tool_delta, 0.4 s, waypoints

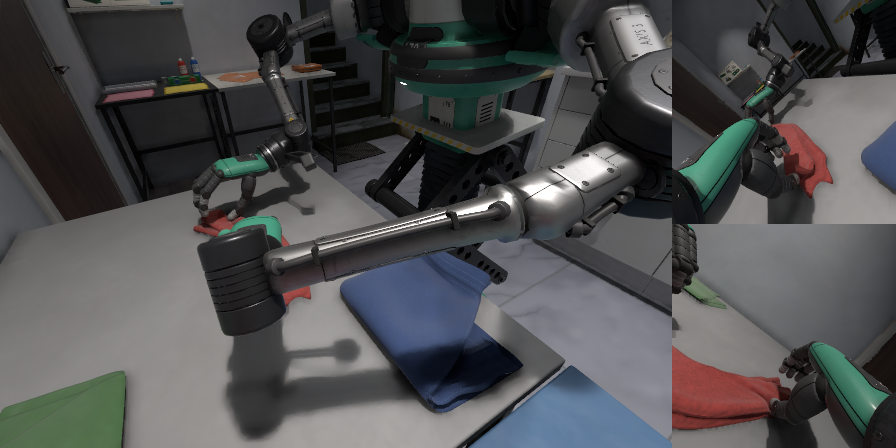R -248 311 510, -48 82 -31, -69 -57 -44, 40, tips 15 20 124, 21 74 125, 4 74 125, -13 75 122, -27 77 110. L -107 303 331, -10 93 35, 23 37 -90, 32, tips 16 -20 125, 21 -67 126, 4 -67 125, -13 -68 122, -27 -69 110. Base. Camera 487, -3 57 82, 100 5 0

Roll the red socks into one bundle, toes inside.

R499496504500500500513t500487501i500500500m500501500r500500500l500500500 L499484493504501500494t499493499i500500500m500500500r500500500l500500500 B500500500
